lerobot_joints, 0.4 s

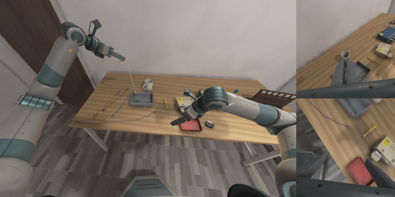R joints 54 56 -57 143 -117 91 36, 471 -212 170, 32 21 -92, 64 -76 6, 128. L joints 70 33 -37 100 -111 81 6, 751 128 413, 56 -55 -62, -71 -71 -1, 6. Torso joints 706. Base. Camera 137 -4 673, 70 -3 -71, -4 -100 0
{"right_j1.pos": 53.9, "right_j2.pos": 55.8, "right_j3.pos": -56.8, "right_j4.pos": 142.7, "right_j5.pos": -116.9, "right_j6.pos": 90.8, "right_j7.pos": 36.2, "right_grip.pos": 100, "left_j1.pos": 69.5, "left_j2.pos": 33.2, "left_j3.pos": -37.4, "left_j4.pos": 100.4, "left_j5.pos": -111.0, "left_j6.pos": 80.7, "left_j7.pos": 6.4, "left_grip.pos": 5, "t1.pos": 705.8, "forward.pos": 0.0, "left.pos": 0.0, "turn_left.pos": 0.0}

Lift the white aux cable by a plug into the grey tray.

{"right_j1.pos": 53.9, "right_j2.pos": 55.7, "right_j3.pos": -56.8, "right_j4.pos": 142.7, "right_j5.pos": -116.9, "right_j6.pos": 90.8, "right_j7.pos": 36.2, "right_grip.pos": 100, "left_j1.pos": 67.0, "left_j2.pos": 33.1, "left_j3.pos": -38.1, "left_j4.pos": 100.9, "left_j5.pos": -112.4, "left_j6.pos": 79.0, "left_j7.pos": 6.2, "left_grip.pos": 0, "t1.pos": 705.7, "forward.pos": 0.0, "left.pos": 0.0, "turn_left.pos": 0.0}
